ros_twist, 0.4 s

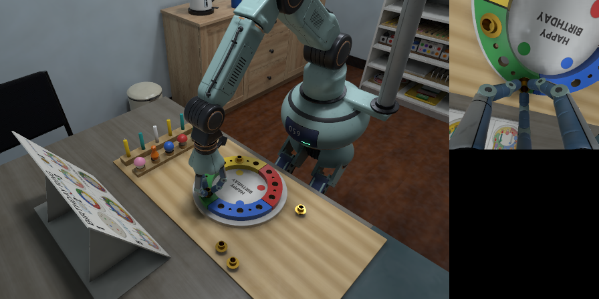R 519 13 72, 0 0 -100, 22 97 0, 14, tips 0 -14 146, 13 7 146, -14 8 146. Base. Camera 934 518 744, -54 -56 -63, -72 69 0

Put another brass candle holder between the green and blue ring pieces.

twist: {linear: {x: 0.000, y: 0.000, z: -0.018}, angular: {x: 0.00, y: 0.00, z: 0.00}}
gripper: {position: 0.000}
thumb: {thumb_x: 0.000, thumb_y: 0.000, thumb_z: 0.000}
index: {index_x: 0.000, index_y: 0.000, index_z: 0.000}
middle: {middle_x: 0.000, middle_y: 0.000, middle_z: 0.000}
cmd_vel: {linear: {x: 0.000, y: 0.000}, angular: {z: 0.000}}
